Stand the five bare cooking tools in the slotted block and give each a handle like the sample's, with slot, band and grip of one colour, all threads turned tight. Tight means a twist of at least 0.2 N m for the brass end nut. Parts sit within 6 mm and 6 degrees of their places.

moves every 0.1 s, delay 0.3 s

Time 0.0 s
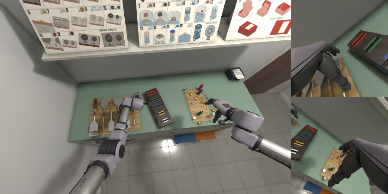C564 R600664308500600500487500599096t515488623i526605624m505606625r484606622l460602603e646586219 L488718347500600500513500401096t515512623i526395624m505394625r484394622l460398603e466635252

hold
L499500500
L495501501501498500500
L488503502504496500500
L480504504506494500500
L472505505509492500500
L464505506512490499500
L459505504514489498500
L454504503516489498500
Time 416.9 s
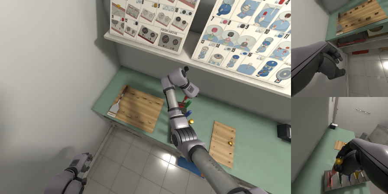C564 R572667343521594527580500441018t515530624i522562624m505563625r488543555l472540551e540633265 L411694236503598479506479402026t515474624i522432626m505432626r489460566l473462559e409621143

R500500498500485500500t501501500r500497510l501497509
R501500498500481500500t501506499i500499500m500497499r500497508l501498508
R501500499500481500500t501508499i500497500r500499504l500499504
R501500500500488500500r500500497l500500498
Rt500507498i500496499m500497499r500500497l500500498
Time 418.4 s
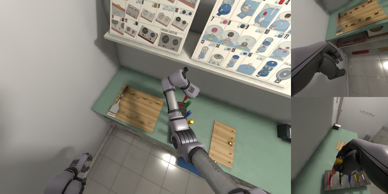C564 R572667343519594528583500444018t514531624i522564625m505564625r488542557l473539552e540634264 L411694236503598479506479402026t515474624i522432626m505432626r489460566l473462559e409621143

R500500501500499500500t502508498i500496499m500496498
Rt501503500i500499500m500499500
Rt500499500i500501500m500501500
R499500500500497500500
R500499499500486500500t500499500i500501500m500501500
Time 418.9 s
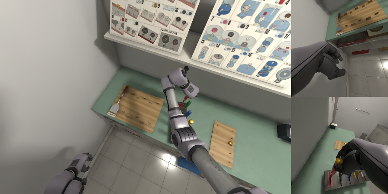C564 R572667343520594528580500441018t514531624i522564625m505564625r488543556l472540551e540633265 L411694236503598479506479402026t515474624i522432626m505432626r489460566l473462559e409621143

R502498498500472500500t500499500i500501500m500501500
R503499498500457500500t500497500i500503500m500503500
R504500499500446500500t500496500i500504500m500504500
R504500499500441500500i500503500r500499501l500499501
R504500500501439500500i500501500r500499505l500499504
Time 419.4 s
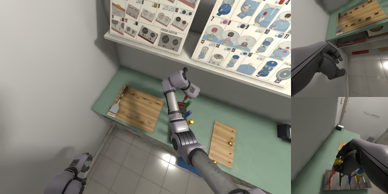C564 R572666343514594531591500458022t514529624i522566625m505566625r488543556l472540551e540638259 L411694236503598479506479402026t515474624i522432626m505432626r489460566l473462559e409621143

R503499501501440500500t501498500r500497507
R502499502501438500500r500498507l500499505
R502499503501438500500i500501500r500499505l500499504
R502499503501440501500r500500504l500499504
R501498503500451502500
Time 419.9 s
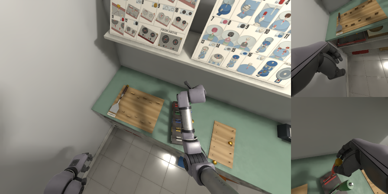C564 R573667343481594527582500557029t514525624i522569625m505570625r488541560l473539554e557649238 L411694236503598479506479402026t515474624i522432626m505432626r489460566l473462559e408621143

R501498502500462502500
R500499501500479501500
R501499500500492501500
R500500500
hold
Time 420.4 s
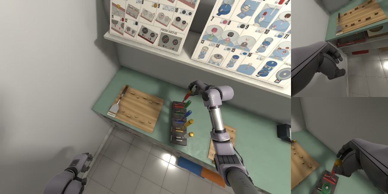C564 R572666343467594501501500600031t515524624i523570625m505570625r489540566l473538559e588642239 L411694236503598479506479402026t515474624i522432626m505432626r489460566l473462559e408621143

hold
hold
hold
R501500499500499500500t500503500i500497500m500496500
Rt500507500i499494500m500493500
Rt500510500i499491500m500490500
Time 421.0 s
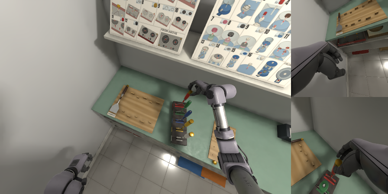C564 R573666343466594498494500600031t515524624i523570625m505570625r489540566l473538559e590640240 L411694236503598479506479402026t515474624i522432626m505432626r489460566l473462559e409621143

Rt500510500i499489500m500494500
Rt500499500i500498500m500500499
Rt502516494i500494497m500492496r500500499l500500499
R500501500t504532486i499487494m500485492r500500497l500500497
R500501500500502500500t504532486i499485494
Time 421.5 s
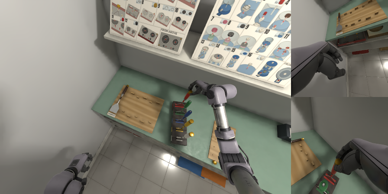C564 R573666343466594498493500600019t515529625i522563626m505563626r489540566l473538559e590640240 L411694236503598479506479402026t515474624i522432626m505432626r489460566l473462559e409621143

R500500500500511500500t503530487m500484493r500500497
R500500499500524500500r500500497l500500498
R499500498500538500500t504531486i499484494m500482492l500500498
R498500497500548500500t506535483i499482493m500480490r500500497l500500498
R497500498500552500500t507538480i498480492m500478489r500501497l500500498
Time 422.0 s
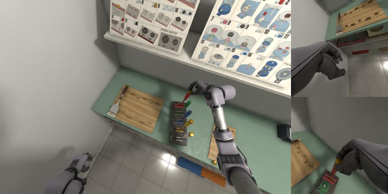C564 R573666343466594502504500600016t514532624i522563625m505563625r489540563l473538557e589641239 L411694236503598479506479402026t515474624i522432626m505432626r489460566l473462559e409621143

R497500498500552500500t507540478i498479491m500477488l500501498
R497500499500547500500r500501497l500501498
R497500499500539500500r500501498l500501498
R498500500499532499500
R498500500499527499500
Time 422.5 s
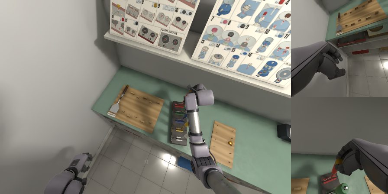C564 R573666343478594527579500562015t513533623i522562625m505563625r488541558l473538553e562649236 L411694236502598479507479402026t515474624i522432626m505432626r489460566l473462559e409621143

R498500500500523500500t511539479m500476488r500501499l500501499
R499500500500519500500
R499500500500516500500
R499500501500513500500t513539479m500475487l500501500
R499500500500511500500
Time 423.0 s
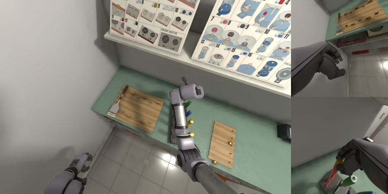C564 R573666343495594534599500516014t510533623i522561625m505564625r488542556l472539551e546647244 L411694236503598479506479402026t515474624i522432626m505432626r489460566l473462559e409621143

R499500500500510500500
R500499500500509500500t514540479
R500499500500508501500
hold
R500499500500502500500
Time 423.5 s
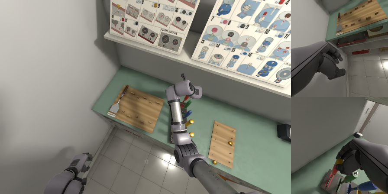C564 R572666343503594534600499494014t511533623i522561624m505564625r488543556l472540551e543644249 L411694236503598479506479402026t515474624i522432626m505432626r489460566l473462559e409621143

hold
R500499500500500500500
R500499500500492501500
R500499500500485501500
R501499500500489500500
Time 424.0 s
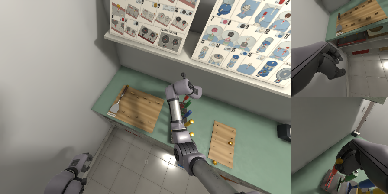C564 R573666343504594534599499490014t513533623i522561624m505564625r488543556l472540551e542643250 L411694236503598479506479402026t515474624i522432626m505432626r489460566l473462559e409621143

hold
hold
hold
hold
hold
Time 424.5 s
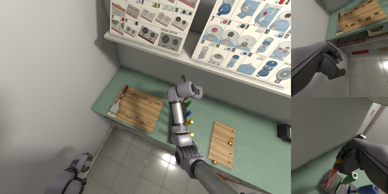C564 R573666343499594534600499504014t516532624i522561624m505562625r488543556l472540551e544645247 L411694236503598479506479402026t515474624i522432626m505432626r489460566l473462559e409621143

hold
R500498501
R500498501500500501500
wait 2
R499499500501499500500
R498498501501497500500t505531486i499486494m500483492
Rt502511497i500495499m500494498
R499499501t499500500i500501500m500500501
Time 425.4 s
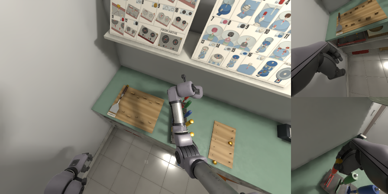C564 R573666343499594534600500505014t516532624i522561624m505562625r488543556l472540551e544645247 L411694236503598479506479402026t515474624i522432626m505432626r489460566l473462559e409621143

R500499500500500501500t500499500m500501500
Rm500501500
Rt501501499i500500499m500501499
R500500500t501499499i500502499m500503499
Rt500494499i501507500m500507499r500499503l500499502
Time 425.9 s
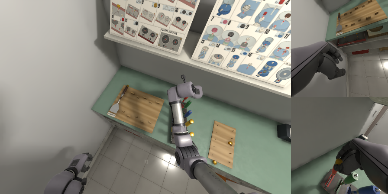C564 R572666343498594534600500508019t515529624i522563625m505564625r488543556l472540551e544645247 L411694236503598479506479402026t515474624i522432626m505432626r489460566l473462559e409621143

Rt500490500i501512501m500511500r500499505l500499504
Rt499493501i501508501m500507501r500499505l500499504
Ri500503501m500502501r500499506l500499505
Rr500499505l500499504
Ri500499500m500498500r500499504l500499504
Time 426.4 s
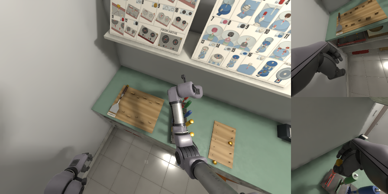C564 R572666343497594534600500508031t516524623i523569625m505571624r488542558l472540553e544645247 L411694236503598479506479402026t515474624i522432626m505432626r489460566l473462559e409621143

Rl500499502
Rt500501500r500499501
hold
Rr500500501
hold
R500501500
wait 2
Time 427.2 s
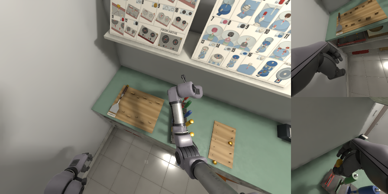C564 R572666343497594534600500508036t515521624i523572625m505573625r489540566l473538559e544645247 L411694236503598479506479402026t515474624i522432626m505432626r489460566l473462559e409621143

hold
R501500497t500503500i500497500m500497500
R501500495t500505500i500495500m500495500
hold
Rt499504500i500495500m500495500
Rt499504500i500495500m500495500
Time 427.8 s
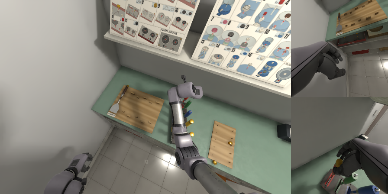C564 R572666342497594534600500508033t516523624i523571625m505571625r489540566l473538559e544645246 L411694236503598479506479402026t515474624i522432626m505432626r489460566l473462559e409621143

Rt500504500
Ri500499500m500499500
Rt501507498i500497499m500497499r500500498l500500499
R500500501t501510497i500495498m500495498r500500497l500500497
R501500502t501511497
Ri500494499m500495498r500500497
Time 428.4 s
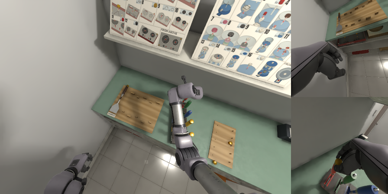C564 R572666342497594534600500508021t515529625i522564625m505564625r489540566l473538559e544646245 L411694236503598479506479402026t515474624i522432626m505432626r489460566l473462559e409621143

R501499502r500500497l500500498
Rl500500498
R501499502r500500497l500500498
Rl500501498
Rt500507498i500496499m500496499
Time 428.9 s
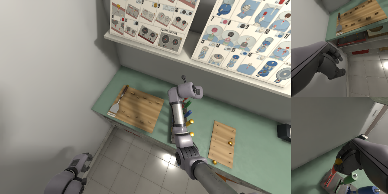C564 R572666343497594534600500508018t515530624i522563625m505563625r489540562l473538556e544645246 L411694236503598479506479402026t515474624i522432626m505432626r489460566l473462559e409621143

Rt500503500i500499500m500499500r500500501l500500501
Rt500499500i500501500m500501500
hold
Rt500499500i500501500m500501500r500500501
Ri500501500m500501500
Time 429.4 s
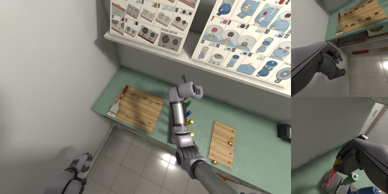C564 R573666343497594534600500508019t515529624i522564626m505564625r489540560l473538555e545645247 L411694236503598479506479402026t515474624i522432626m505432626r489460566l473462559e409621143

Rt500497500i500503500m500503500
Rt501493500i501507500m500507500r500500502l500500501
Rt501492500i501507500r500500503l500500503
Rt500495500m500505500r500500504
Rt500499500l500500503
Rr500500502
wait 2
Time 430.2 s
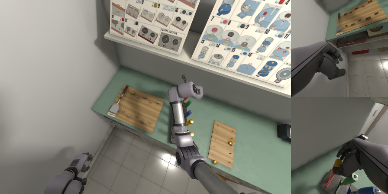C564 R573666343497594534600500508036t515521624i523572625m505571625r489540564l473538557e545645247 L411694236503598479506479402026t515474624i522432626m505432626r489460566l473462559e409621143

R500494500
R501487498t500499500i500502500m500501500
R506482490499499499500
R513483479497498499500m500501500
R523492464495496498500t500499500m500501500
R531501453493494498500
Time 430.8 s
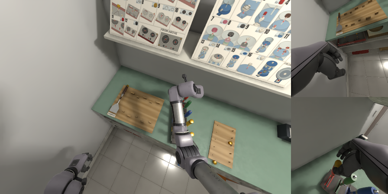C564 R573664343497594534600500508036t515521624i523572625m505572625r489540566l473538559e544645247 L411694236503598479506479402026t515474624i522432626m505432626r489460566l473462559e409621143

R535509449492494498500
R536514453493495498500
R538521457493496498500
R540526459494497499500
R541530462495498499500
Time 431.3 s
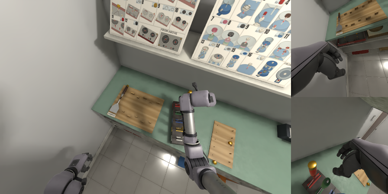C564 R585661323498597525599498516039t515520624i523574626m505574625r489540566l473538559e557650234 L411694236503598479506479402026t515474624i522432626m505432626r489460566l473462559e408621143

R540533463495498500500
R540534464495498500500
R541533465495498500500
R541534467496499500500
R541535469496499500500
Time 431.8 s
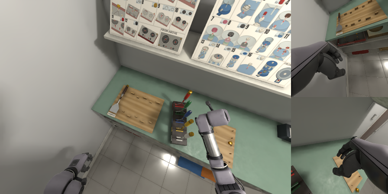C564 R606675302499599515598498522039t515520624i523574626m505574625r489540566l473538559e587647208 L411694236503598479506479402026t515474624i522432626m505432626r489460566l473462559e408621143

R541537472496499500500
R543539474497500499500
R543540477498500499500
R543541479498500500500
R544542481497500499500
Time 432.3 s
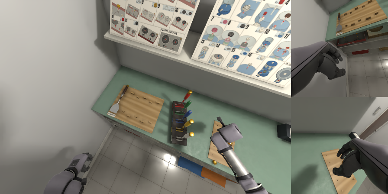C564 R628694284498600507597500524039t515520624i523574626m505574625r489540566l473538559e610630193 L411694236503598479506479402026t515474624i522432626m505432626r489460566l473462559e408621143

R544542482498501499500
R542542482498501499500
R538537484
R529529488499500499500
R518518493499500499500
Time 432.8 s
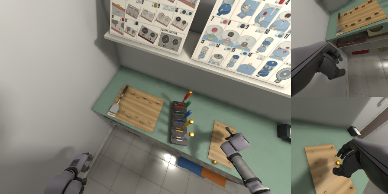C564 R651716273499600502597501524039t515520624i523574626m505574625r489540566l473538559e611630194 L411694236503598479506479402026t515474624i522432626m505432626r489460566l473462559e409621143

R508510497
hold
hold
hold
hold
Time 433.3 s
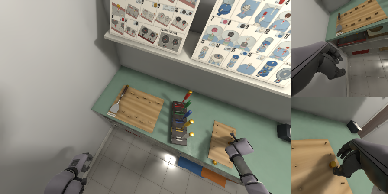C564 R665729267499600500597500523039t515520624i523574626m505574625r489540566l473538559e607634202 L411694236503598479506479402026t515474624i522432626m505432626r489460566l473462559e409621143

hold
hold
R502505500
R503511501
R504517501
R504520501t500502500i500498500m500499500
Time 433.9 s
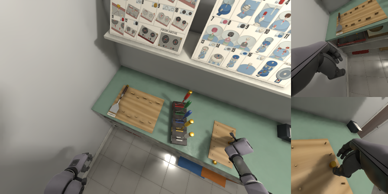C564 R665730267500600500597500523039t515520624i523574626m505574625r489540566l473538559e607635202 L411694236503598479506479402026t515474624i522432626m505432626r489460566l473462559e409621143

R503519501t500505500i499495500m500495500
R500515501t500505500i499495500
R499510500t500505500i499494500m500495500
R499506499t500504500i499494500m500495500
R500503499t500504500i499494500m500495500
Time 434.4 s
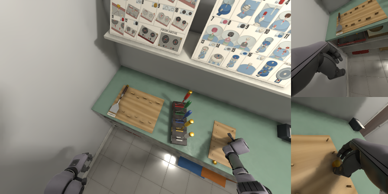C564 R667739267500600500597500523033t515523624i523571626m505571625r489540566l473538559e601639212 L411694236503598479506479402026t515474624i522432626m505432626r489460566l473462559e409621143

Rt500504500i499494500m500495500
Rt500505500i499494500m500495500
Rt499500500i500499500m500495500
Rm500495500
R500500500t501506498i500495498m500499499
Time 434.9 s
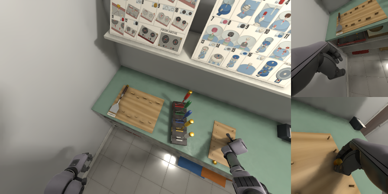C564 R666741267500600500597500523020t515528625i522563626m505564625r489540566l473538559e599640216 L411694236503598479506479402026t515474624i522432626m505432626r489460566l473462559e409621143

Rt501512497i499492498m500498498r500500498l500500498
Rt501511498i499494499m500499499r500500497
Rt501510498m500497499l500500497
Rt502510498i499493498r500500497
R500499500t502511497m500496498r500500497l500500498
R500495500l500500498
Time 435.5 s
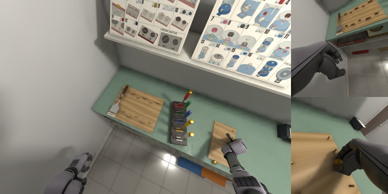C564 R666741267500600500597500523018t514529624i522562626m505562625r489540564l473538558e599640216 L411694236503598479506479402026t515474624i522432626m505432626r489460566l473462559e409621143

R500489500r500500497l500500498
R500480501l500501498
R495472505500497500500r500501497l500501498
R484468514500491500500t502513496i499491497m500496498l500501498
R472469524500485500500t502514496m500495498r500501498l500501498
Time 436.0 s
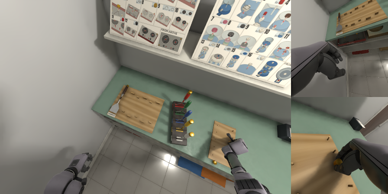C564 R666739267500600500597500523017t515529624i522562626m505562625r489540560l473538554e601640213 L411694236503598479506479402026t515474624i522432626m505432626r489460566l473462559e409621143

R463469533500481500500r500501499
R460470536500478501500r500501499l500501499
R458470538500477501500r500502499
R458469539500477500500
R458471538500477500500
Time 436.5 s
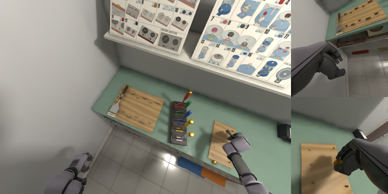C564 R656723276501600500591499541017t515530624i522562626m505561625r488542557l472539551e608633200 L411694236503598479506479402026t515474624i522432626m505432626r489460566l473462559e409621143

R463473534500479501500
R471479526500484501500
R483487516500490501500
R491494507
hold
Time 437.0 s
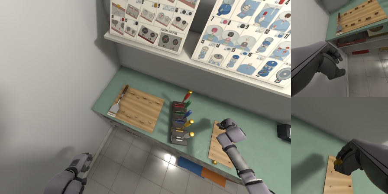C564 R634707296501600500567500574017t515530624i522562626m505561625r488543556l472540551e609633200 L411694236503598479506479402026t515474624i522432626m505432626r489460566l473462559e409621143

R500500501
hold
B499501499
B496508491
R500500499 B491521475
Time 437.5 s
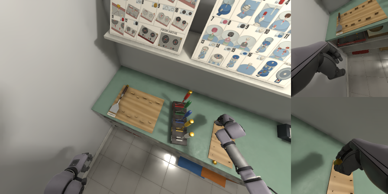C564 R630704300500600500560500580017t515530624i522562626m505561625r488543556l472540551e609633201 L411694236503598479506479402026t515474624i522432626m505432626r489460566l473462559e409621143

B486536457
B483547446
B481552440
B481551441
B483544448
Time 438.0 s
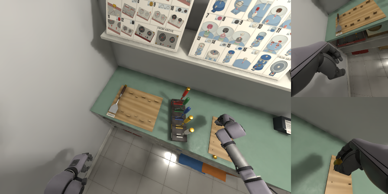C564 R632707292500600500563500578017t515530624i522562626m505561625r488543556l472540551e608636194 L412697234502598479503479402026t515474624i522432626m505432626r489460566l473462559e406624142

B487533461
B493517480
hold
hold
hold
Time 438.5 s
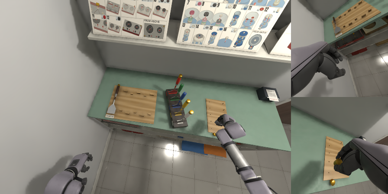C564 R635703297499600500561500579017t515530624i522562626m505561625r488543556l472540551e614632199 L415693235502598479505479402026t515474624i522432626m505432626r489460566l473462559e413620143

hold
hold
Ri499490497m500496499
hold
hold
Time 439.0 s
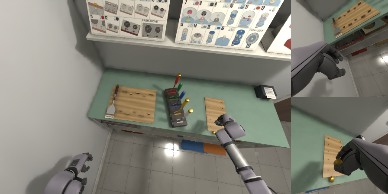C565 R635707297500600500559500580017t515530624i522562626m505561625r488543556l472540551e615636198 L417697230503598479508479403026t515474624i522432626m505432626r489460566l473462559e416624137

R496495504500498500500
R490490509500494500500
R480480518500489500500
R473473524500486500500
R467467529500483500500
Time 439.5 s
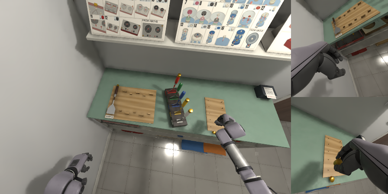C565 R634706297500600500559500581017t515530624i522562626m505562625r488543556l472540551e615636198 L417697230503598479508479403026t515474624i522432626m505432626r489460566l473462559e416624137

R465465531500481500500
R463463532500480500500
R464465531500481500500
R463466533500480500500
R463468534500480501500
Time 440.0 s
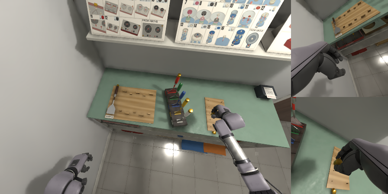C565 R619692310500600500535500594017t515530624i522562626m505562625r488543556l472540551e614637205 L417697230503598479508479403026t515474624i522432626m505432626r489460566l473462559e416624137

R462470534500479501500
R461473534500479500500
R459475536500478500500
R458478537500478500500
R458479538500477500500
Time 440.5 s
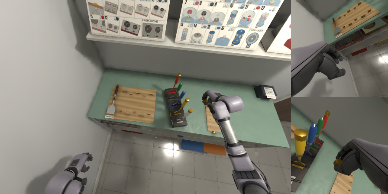C565 R600675327500600500499500600017t515530624i522562626m505562625r488543556l472540551e605642222 L417697230503598479508479403026t515474624i522432626m505432626r489460566l473462559e416624137

R458481538500477500500
R460482536500478500500
R464484532500481500500
R472488524500485500500
R482492515500491500500
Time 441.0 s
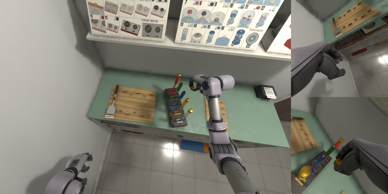C565 R577663346500600500459500591017t515530624i522562626m505562625r488543556l472540551e585641249 L417696230503598479508479403026t515474624i522432626m505432626r489460566l473462559e416624137

R493497506500496500500
hold
R501500500
hold
hold
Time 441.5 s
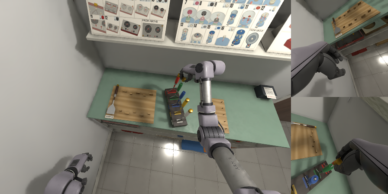C565 R565658357500600500439500579017t515530624i522562626m505562625r488543556l472540551e574634263 L417697230503598479508479403026t515474624i522432626m505432626r489460566l473462559e416624137

R500500500
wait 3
R500501500
R500504500
R500508500501500501500
R501510500501500502500
R501512500500500503500
R500511501
